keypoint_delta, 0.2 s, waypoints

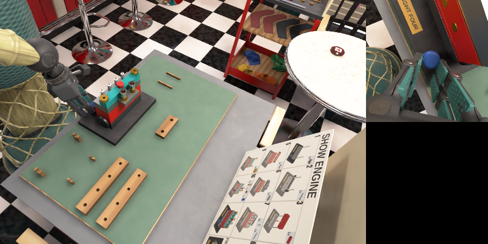R -266 656 530, 26 96 9, 34 -1 -94, 26. Base. Camera 724, 8 80 60, 100 -10 0

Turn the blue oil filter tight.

R500500533520500439478501487 B500500500
